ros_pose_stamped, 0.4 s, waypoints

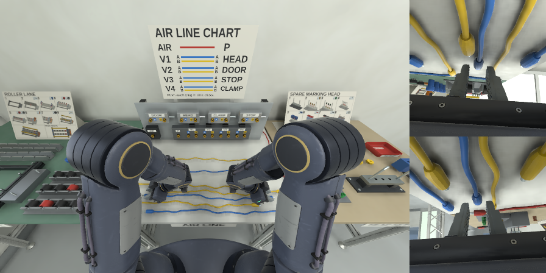R 322 -287 30, -2 -74 -67, 100 -2 0, 25. L 338 248 28, 2 74 -67, -100 3 0, 25. Base. Camera 56 -1 626, 74 -1 -67, -1 -100 0
right_pose: {position: {x: 0.3221, y: -0.2867, z: 0.0298}, orientation: {x: 0.653, y: 0.639, z: -0.292, w: 0.283}}
right_gripper: {position: 0.0251}
left_pose: {position: {x: 0.3375, y: 0.2476, z: 0.0285}, orientation: {x: -0.636, y: 0.657, z: 0.284, w: 0.290}}
left_gripper: {position: 0.0251}
base: {forward: 0.0000, left: 0.0000, turn_left: 0.000}

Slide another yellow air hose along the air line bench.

right_pose: {position: {x: 0.3717, y: -0.2986, z: 0.0680}, orientation: {x: 0.654, y: 0.638, z: -0.291, w: 0.283}}
left_pose: {position: {x: 0.3836, y: 0.2391, z: 0.0673}, orientation: {x: -0.637, y: 0.656, z: 0.283, w: 0.291}}
base: {forward: 0.0002, left: 0.0001, turn_left: 0.000}
